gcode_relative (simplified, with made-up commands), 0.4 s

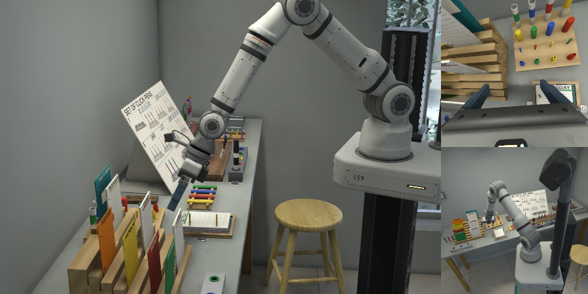R 505 -444 903, 35 -33 -88, -89 -41 -20, 110. Base. Camera 1723 303 1531, -85 -43 -32, -45 89 0

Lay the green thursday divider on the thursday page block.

G91 G1 X78.3 Y36.0 Z30.7 A-14.5 B-6.4 C1.7 S109.7
